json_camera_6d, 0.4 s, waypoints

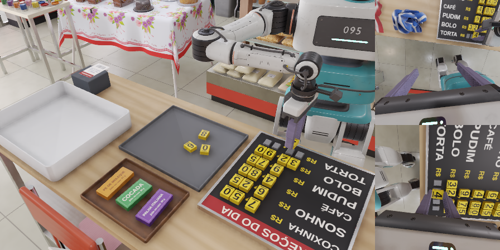R 328 48 987, 5 78 62, -65 50 -57, 35. L 595 -152 829, 5 79 61, -93 -19 31, 128. Base. Camera 1573, -5 -79 -61
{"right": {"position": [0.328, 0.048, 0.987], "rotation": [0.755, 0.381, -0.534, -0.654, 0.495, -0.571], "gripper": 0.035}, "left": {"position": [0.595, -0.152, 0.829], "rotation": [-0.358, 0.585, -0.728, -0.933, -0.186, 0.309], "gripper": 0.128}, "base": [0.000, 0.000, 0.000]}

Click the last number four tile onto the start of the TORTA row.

{"right": {"position": [0.352, 0.067, 0.982], "rotation": [0.803, 0.334, -0.493, -0.593, 0.520, -0.615], "gripper": 0.025}, "left": {"position": [0.595, -0.152, 0.829], "rotation": [-0.357, 0.586, -0.727, -0.933, -0.187, 0.308], "gripper": 0.128}, "base": [0.000, 0.000, 0.000]}
